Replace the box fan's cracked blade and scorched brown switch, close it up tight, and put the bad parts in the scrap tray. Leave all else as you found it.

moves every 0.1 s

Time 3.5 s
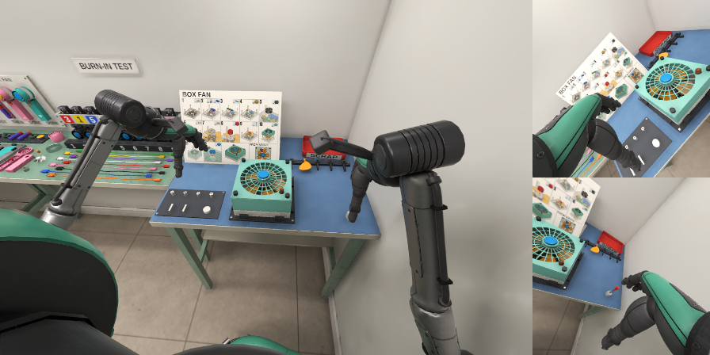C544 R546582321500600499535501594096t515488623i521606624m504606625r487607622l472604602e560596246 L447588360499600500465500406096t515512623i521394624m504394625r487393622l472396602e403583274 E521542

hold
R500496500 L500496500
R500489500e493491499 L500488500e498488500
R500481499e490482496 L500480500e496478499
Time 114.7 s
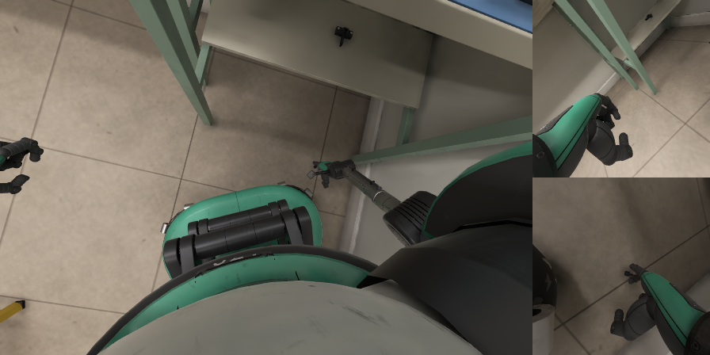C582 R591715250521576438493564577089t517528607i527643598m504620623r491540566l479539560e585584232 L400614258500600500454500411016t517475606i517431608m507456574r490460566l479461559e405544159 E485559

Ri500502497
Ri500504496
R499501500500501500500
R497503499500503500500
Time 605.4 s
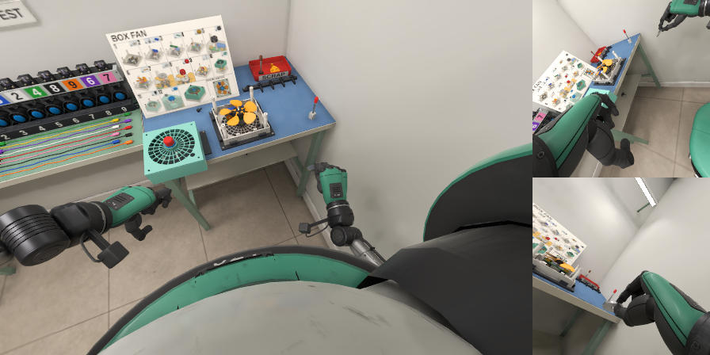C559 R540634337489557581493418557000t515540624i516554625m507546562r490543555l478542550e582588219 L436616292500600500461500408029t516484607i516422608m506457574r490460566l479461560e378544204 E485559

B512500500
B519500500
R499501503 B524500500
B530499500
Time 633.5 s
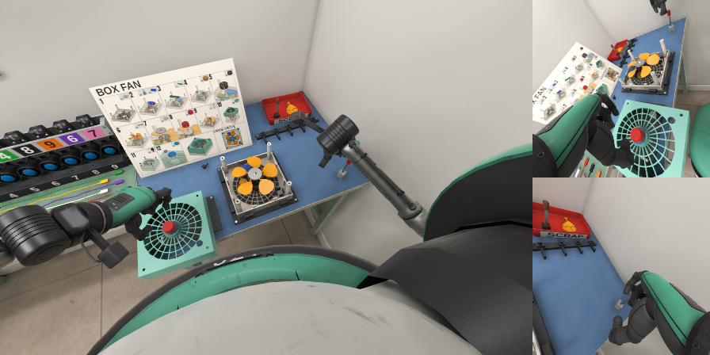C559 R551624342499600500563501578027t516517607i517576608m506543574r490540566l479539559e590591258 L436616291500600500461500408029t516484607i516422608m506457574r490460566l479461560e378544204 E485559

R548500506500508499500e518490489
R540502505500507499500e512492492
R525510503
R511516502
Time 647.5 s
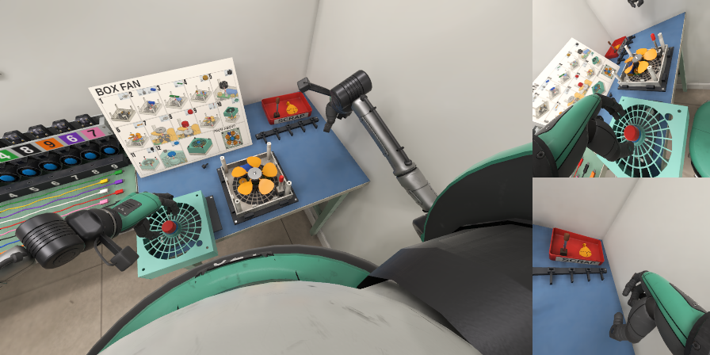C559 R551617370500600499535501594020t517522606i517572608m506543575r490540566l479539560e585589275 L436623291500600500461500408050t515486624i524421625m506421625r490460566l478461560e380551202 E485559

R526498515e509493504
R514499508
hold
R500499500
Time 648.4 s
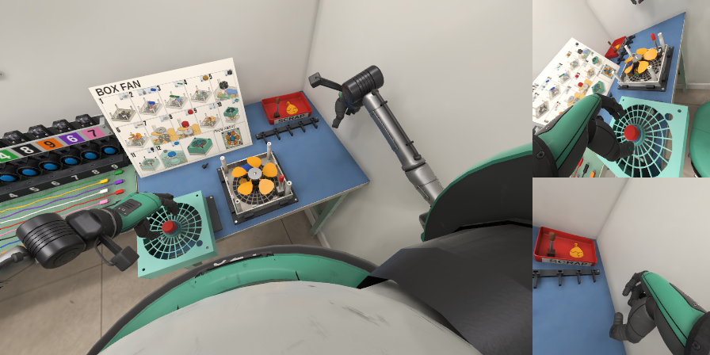C559 R556617373500600500535500594020t517522606i517572608m506543575r490540566l479539560e587587276 L436623291500600500461500408050t515486624i524421625m506421625r490460566l478461560e380551202 E485559

L499507498t500495500i500505500m500505500
L497514497i500503500m500503500l501500499
L498517498t500498500l501500500
L499515500t500497500i500502500m500502500
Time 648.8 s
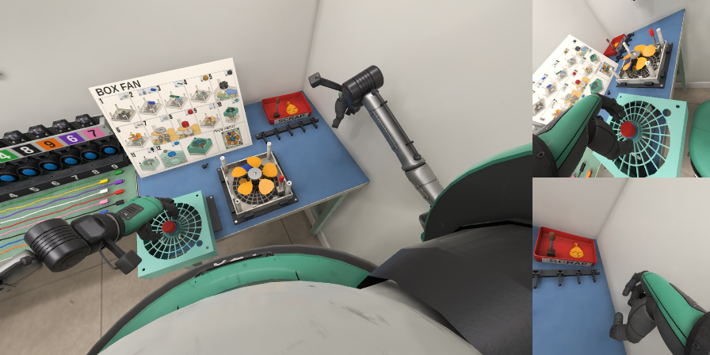C559 R556617373500600500535500594020t517522606i517572608m506543575r490540566l479539560e587587276 L435628290500600500461500408043t515482624i524424625m506424625r490460566l479461560e381553201 E485559

L500509500t501490498i500506499m500506498r500499498l500500498
L500503500t500498500i500502500m500502500r500499500l500500499
Lt500502500i500499500r500500501l500500501
Lm500498501l500500501
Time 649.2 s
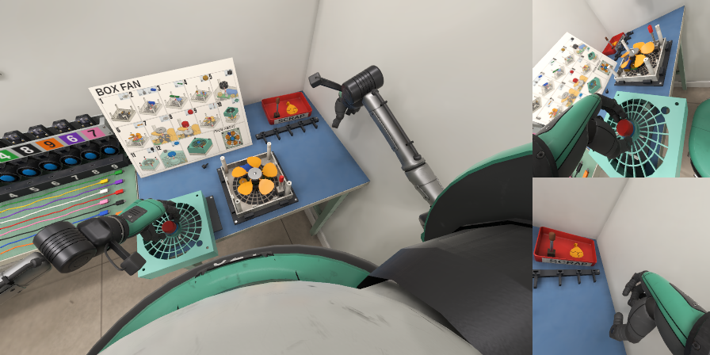C559 R556617373500600500535500594020t517522606i517572608m506543575r490540566l479539560e587587276 L435631290500600500461500408036t515478624i524427625m506427625r490460565l479461559e382555201 E485559

hold
L500499500500501500500e495492507
Le492487511
L500500501e491485513
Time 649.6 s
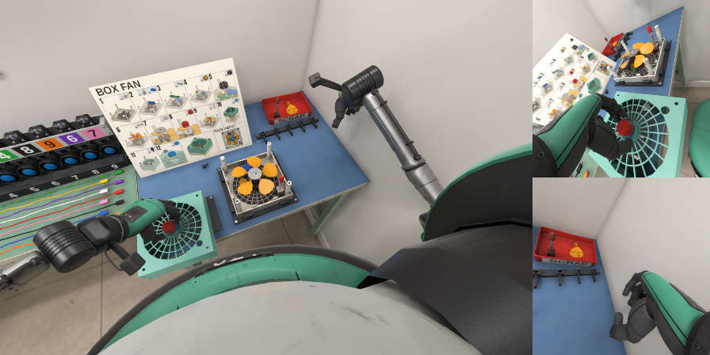C559 R556617373500600500535500594020t517522606i517572608m506543575r490540566l479539560e587587277 L435630290500600500460500408040t515480624i524426625m506426625r490460566l479461560e380552203 E485559

L501500500e492486512
Le494488511
Le495489511
hold
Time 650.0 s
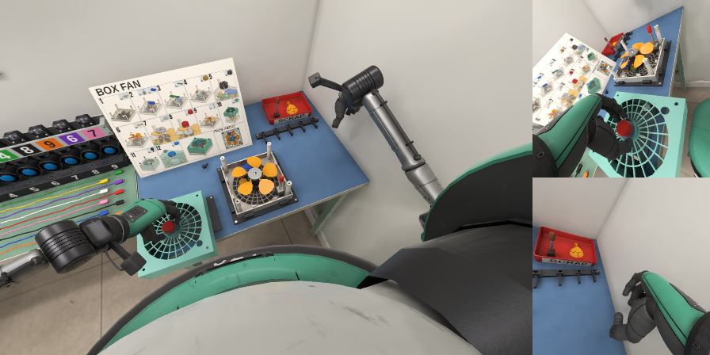C559 R556617373500600500535500594020t517522606i517572608m506543575r490540566l479539560e587587276 L435630290500600500461500408040t515480624i524426625m506426625r490460566l479461560e378547208 E485559

L500500500e497493507
Le497492508
Le497492508
hold
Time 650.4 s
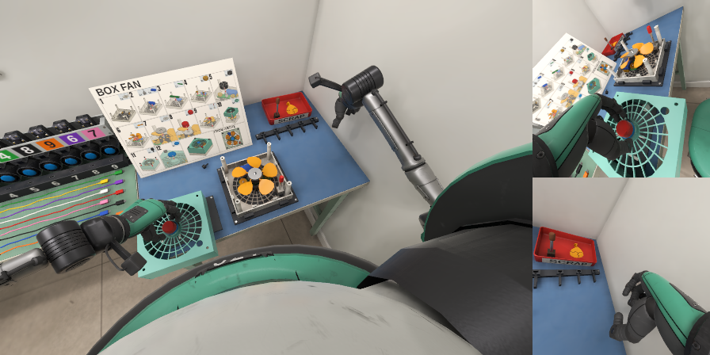C559 R556617373500600500535500594020t517522606i517572608m506543575r490540566l479539560e587587276 L435631290500600500461500408040t515480624i524426625m506426625r490460566l479461560e376544211 E485559

Le498495505
Le498493507
hold
Le499495507
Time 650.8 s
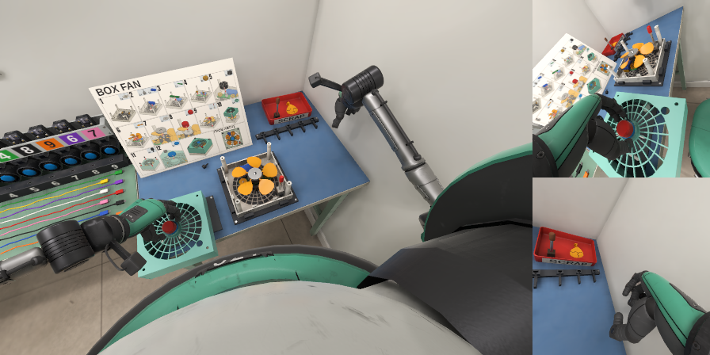C559 R556617373500600500535500594020t517522606i517572608m506543575r490540566l479539560e587587276 L435631291500600500461500408040t515480624i524426625m506426625r490460566l479461560e376542213 E485559

L501500499499501500500
Le498494506
hold
Le499494507
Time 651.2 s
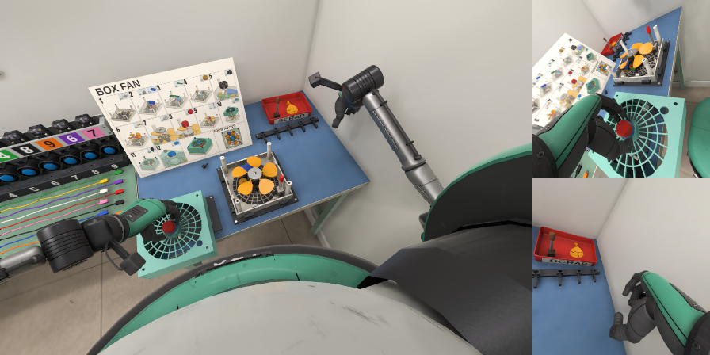C559 R556617373500600500535500594020t517522606i517572608m506543575r490540566l479539560e587587276 L435630290500600500460500408040t515480624i524426625m506426625r490460566l479461560e375540215 E485559

Lt500496500i500504500m500504500
Lt500495500i500505500m500505500
L500501499m500505500
Lt500496500i500505500m500505500
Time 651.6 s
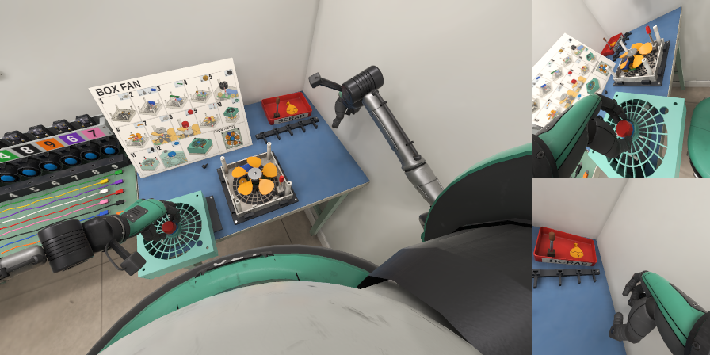C559 R556617373500600500535500594020t517522606i517572608m506543575r490540566l479539560e587587276 L435631290500600500460500408031t515476624i524430625m506431625r490460566l479461560e375539217 E485559

Li500505500m500505500
Lt500502500i500505500m500501500
L500495500i500505500
L500483500i500505500m500499500
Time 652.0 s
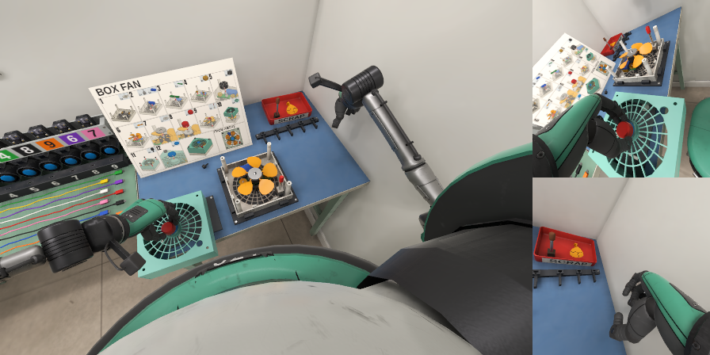C559 R556617373500600500535500594020t517522606i517572608m506543575r490540566l479539560e587587276 L435630290500600500461500408028t515477624i524436625m506433626r490460566l479461560e375538216 E485559

L504475504500498501500t500497500i500501500m500502500
L515477512500490501500t500491499i500501499m500504499r500500498l500500499
L527485520500481500500t501490499i499502499r500500497l501500497e501513536
L537493529500473500500t501491498i499504498m500504498r500500497
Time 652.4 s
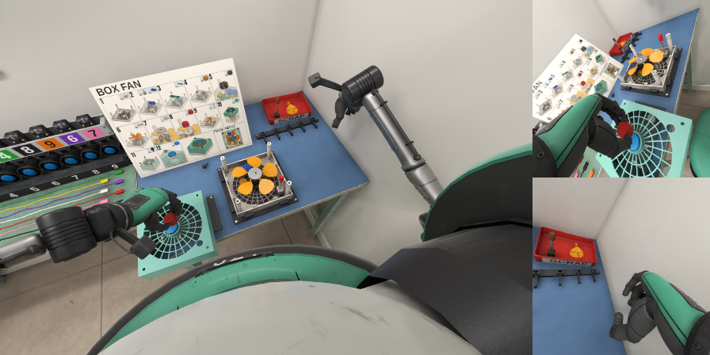C559 R556617373500600500535500594020t517522606i517572608m506543575r490540566l479539560e587587277 L441621295500600499474500403026t515475624i524436625m506434625r490460564l479461558e375539222 E485559

L542497535500469500500t501490498i499505499m500505498r500500497l501499497
L545499536500467500500t501488497i499506498m500506498r500500497
L545499535500467500500t501487497i499507498m500506498r500500497l500500498
L546499535500467500500t501485496m500507497r500500497l500500498e556536567
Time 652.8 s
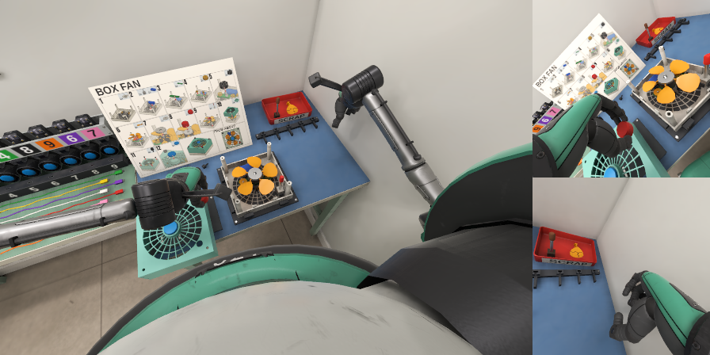C559 R556617373500600500535500594020t517522606i517572608m506543575r490540566l479539560e587587276 L459621310500600500521499402025t515475624i524436625m506434625r490460561l479460555e387556252 E485559

L546499535500467501500t501484496i499508498l500500498e564526562
L545499535500467501500r500499497l500499498e569521552
L545499534500468500500l500499498e572518540
L544500533500469500500e574515530
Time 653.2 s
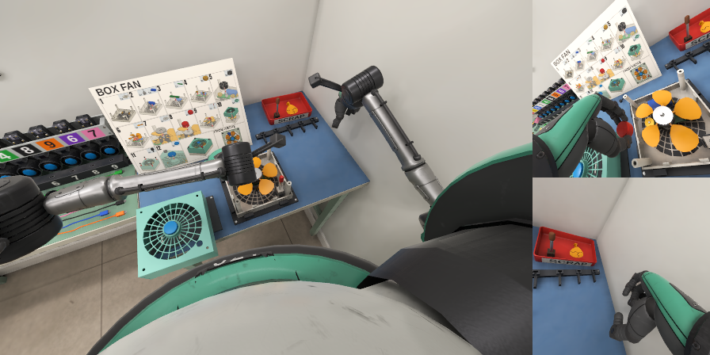C559 R556617373500600500535500594020t517522606i517572608m506543575r490540566l479539560e587587276 L478621326500600500565500424024t515475624i524436625m506434625r491459557l479459552e416566275 E485559

L539502529500471500500r499499499l500499499e569509521
L528508519500475500500e555506512
L516514511501480500500e538500507
L506519505501484500500r500498499l500500499e525499504
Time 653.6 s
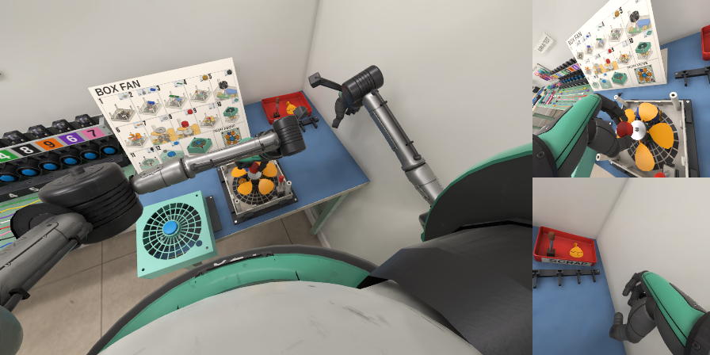C559 R556617373500600500535500594020t517522606i517572608m506543575r490540566l479539560e586587276 L490624335500600500588500453024t515475624i524437625m507434625r490459557l478458551e440568281 E485559

L501517502500488500500
L500510500500494500500
Lt501489497i499506498m499505498
Lt501490498m500505499
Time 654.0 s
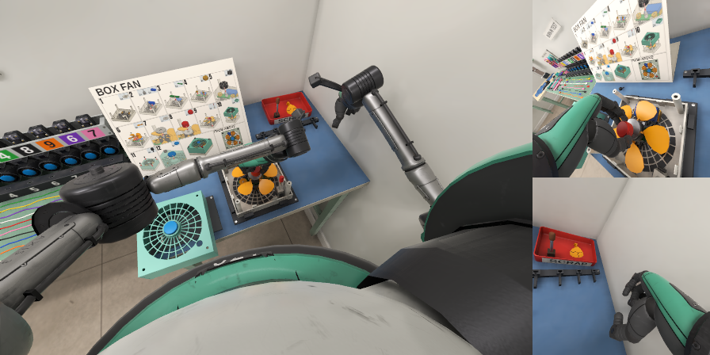C559 R556617373500600500535500594020t517522606i517572608m506543575r490540566l479539560e587587276 L491629335500600500593500463024t515475624i524436625m506434625r490457556l478458551e444569281 E485559

hold
Li499505499
hold
hold
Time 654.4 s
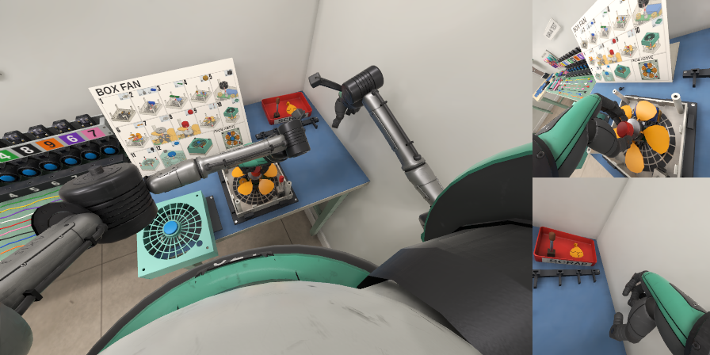C559 R556617373500600500535500594020t517522606i517572608m506543575r490540566l479539560e587587276 L491629335500600500593500463025t515475624i524436625m507434625r490457556l478458551e444569281 E485559

L499500501
L497501502
L496501503
L497501504
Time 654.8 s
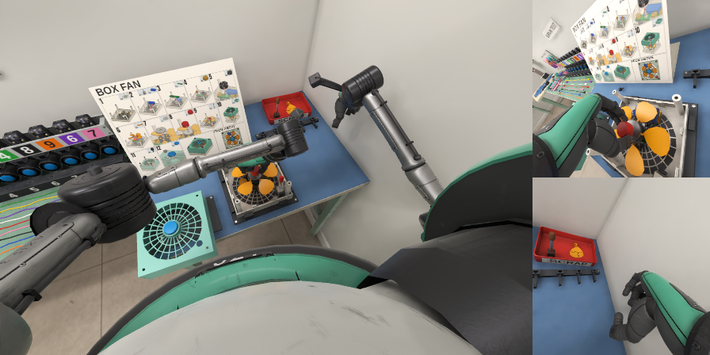C559 R556617373500600500535500594020t517522606i517572608m506543575r490540566l479539560e587587276 L490629336500600500593500463025t515475624i524436625m507434625r490457556l478458551e444569281 E485559

L498501503
L499502501
L500503500
L500504499
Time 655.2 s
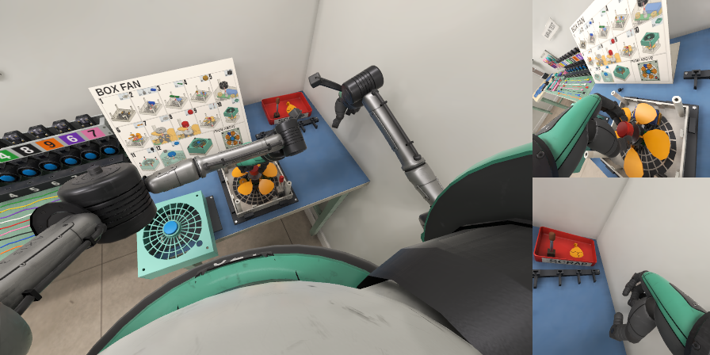C559 R556617373500600500535500594020t517522606i517572608m506543575r490540566l479539560e587587276 L490630337500600500593500463025t515475624i524436625m507434625r490457556l478458551e444569281 E485559

L500504499
L500504500
L500504500
L500504500
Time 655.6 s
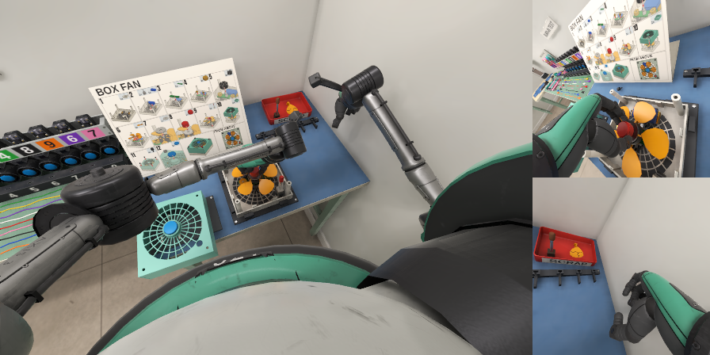C559 R556617373500600500535500594020t517522606i517572608m506543575r490540566l479539560e587587276 L490632337500600500593500463025t515476624i524437625m507435625r490457556l478458551e444569281 E485559

L499504500t501488497i499505498
L500500500t501486497i499506498m499506498
hold
hold
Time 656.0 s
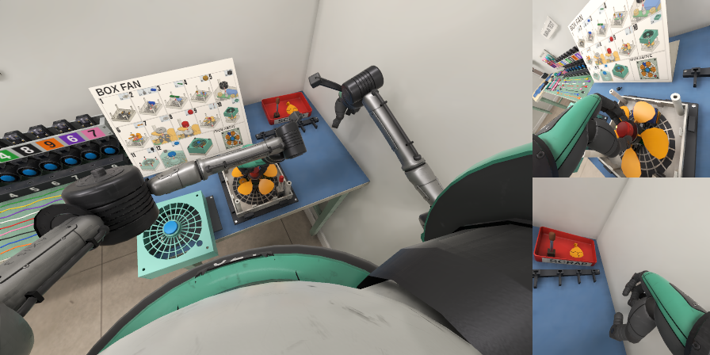C559 R556617373500600500535500594020t517522606i517572608m506543575r490540566l479539560e587587277 L490632337500600500593500463024t515475624i524437625m506435625r490457556l478458551e445569281 E485559

hold
hold
L500500500500524500500t501488497i499505498m500505498
L500501500501549500500t501483496i499507498m500507498e454491500
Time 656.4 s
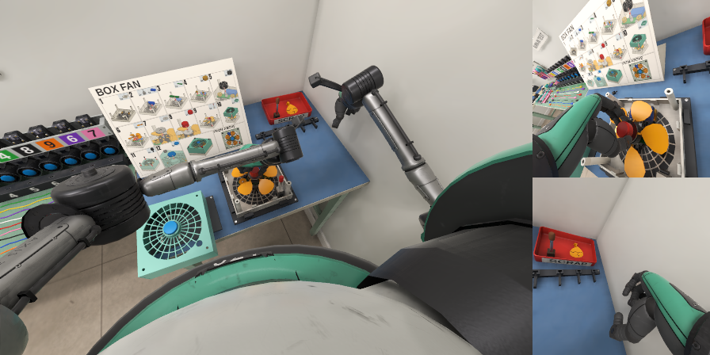C559 R556617373500600500535500594020t517522606i517572608m506543575r490540566l479539560e586587276 L490632337499600500582500442024t515475624i523437625m506435625r490457556l478458551e441569281 E485559

L500501499501559499500t502480494i499509497m500509496
L500501499500559499500t502477493i499510497m500510496e448480497
L501501499500559500500t501474491i498512496m500511495
L501501499500560500500t501473491i498513496e457474495
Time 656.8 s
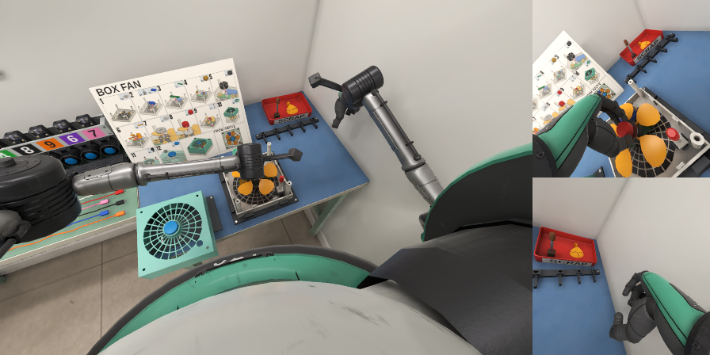C559 R556617373500600500535500594020t517522606i517572608m506543575r490540566l479539560e587587277 L491632337500600500508500400023t516474624i524437625m506435624r490457556l478458551e420561280 E485559

L501501499500560500500
L501501498500558500500t501474491e476467501
L501501498500545499500
L500502499500530499500
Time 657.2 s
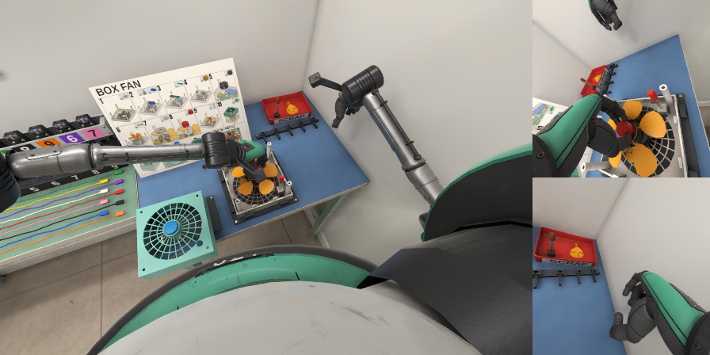C559 R557617373500600500535500594020t517522606i517572608m506543575r490540566l479539560e587587276 L491632336499600500439500421023t515474624i524437625m506435624r490457556l478458551e409549280 E485559

L500502499499524499500
L501502498499523500500e510472513
L500502499499522500500e512476512
L500502499500521500500e507495505
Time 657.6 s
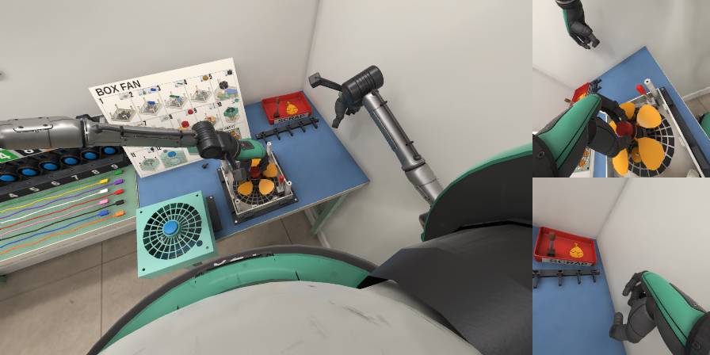C559 R556617373500600500535500594020t517522606i517572608m506543575r490540566l479539560e587587276 L491632336500600500416500445023t515473624i524437625m506435624r490457556l478458551e412538284 E485559

L501501500500521500500e499516496
L501501499500522500500e496529491
L501501499500523499500e499534490
L501501500499523499500e504532491
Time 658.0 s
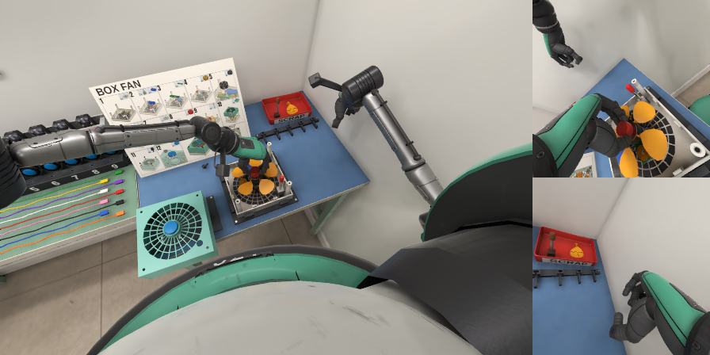C559 R556617373500600500535500594020t517522606i517572608m506543575r490540566l479539560e587587276 L491632336500600501403500475023t515474624i524437625m506435624r490457556l478458551e411547282 E485559

L502500500499527500500e513532494
L501501499500539500500
L501501499500550500500
L501501498500556500500
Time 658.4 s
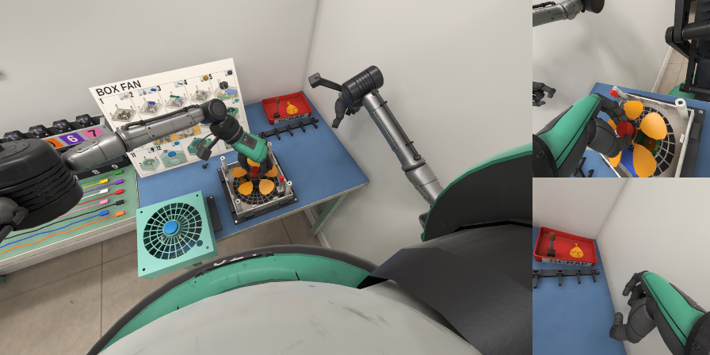C559 R556617373500600500535500594020t517522606i517572608m506543575r490540566l479539560e587587277 L490632336500600501406499535023t515474624i524437625m506435624r490457556l478458551e421557283 E485559

L501501498499553500500
L501500498499533500500
L502500498499512500500
hold
